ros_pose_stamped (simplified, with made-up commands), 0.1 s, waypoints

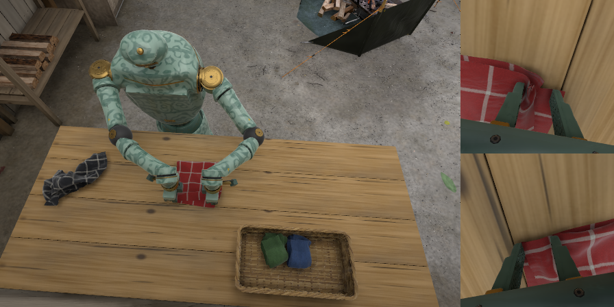R 617 111 798, 3 -1 -100, -100 -1 -3, 36. L 617 282 799, 4 -1 -100, 100 0 4, 36. Base. Camera 988 364 1900, -48 -2 -88, -6 100 1
right_pose: {position: {x: 0.6170, y: 0.1114, z: 0.7978}, orientation: {x: -0.711, y: 0.703, z: -0.015, w: 0.009}}
right_gripper: {position: 0.0359}
left_pose: {position: {x: 0.6169, y: 0.2817, z: 0.7989}, orientation: {x: 0.709, y: 0.705, z: 0.012, w: 0.017}}
left_gripper: {position: 0.0359}
base: {forward: 0.0000, left: 0.0000, turn_left: 0.000}

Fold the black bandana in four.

right_pose: {position: {x: 0.6180, y: 0.1103, z: 0.7986}, orientation: {x: -0.711, y: 0.703, z: -0.018, w: 0.012}}
left_pose: {position: {x: 0.6181, y: 0.2812, z: 0.8004}, orientation: {x: 0.708, y: 0.706, z: 0.010, w: 0.016}}
base: {forward: -0.0002, left: -0.0006, turn_left: 0.000}
